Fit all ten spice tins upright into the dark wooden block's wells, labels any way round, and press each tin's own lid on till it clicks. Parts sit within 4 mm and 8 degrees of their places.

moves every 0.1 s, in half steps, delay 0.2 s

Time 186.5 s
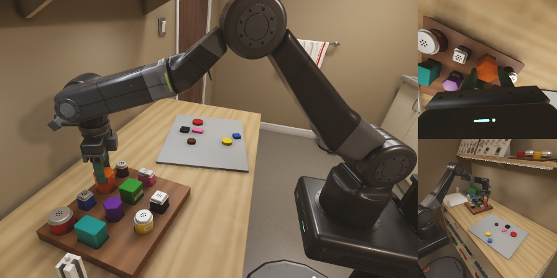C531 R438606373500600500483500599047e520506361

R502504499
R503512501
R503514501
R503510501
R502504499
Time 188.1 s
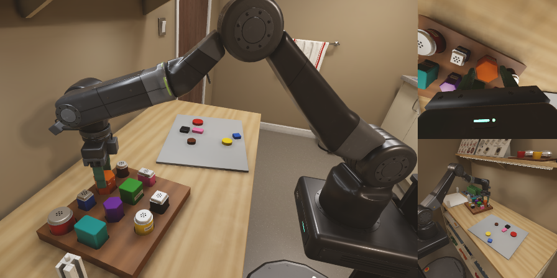C531 R438609373500600500483500599058e519507360

R517452520
R530458541500502500500
R545470563500504500500
R557486578500504500495
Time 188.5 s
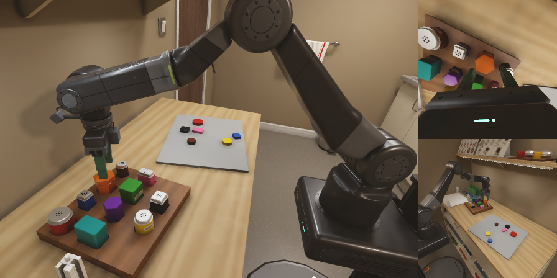C531 R440601376500600500483500599058e522503361

R561498585
R562506587500504500500
R563510587
R563510585500504500500
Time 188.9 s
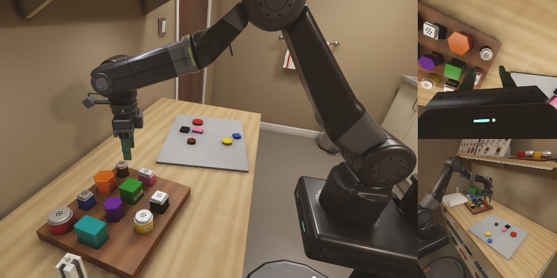C531 R452598393500600500486500599053e529495369

R563510585
R561510585500504500500
R561510585
R563510585502504499500
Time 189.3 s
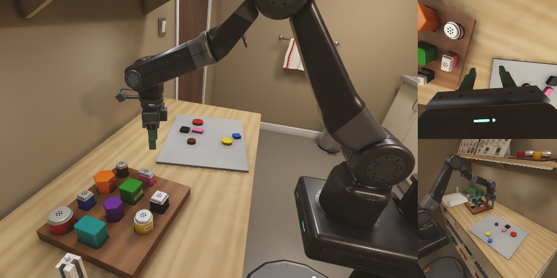C531 R466601412500600500488500599053e535491379

R563510585502504499500
R562512583
R560516584500502500500
R559520580500504500500
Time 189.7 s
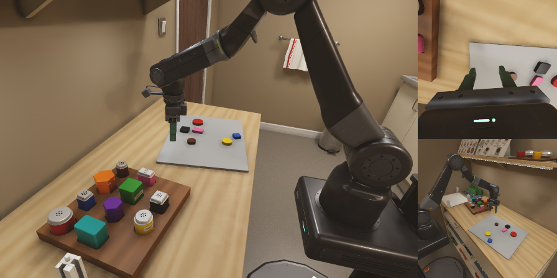C531 R479604432500600500491500600053e540489389

R552524571502504499500
R541526556
R525528532500502500500
R512526511
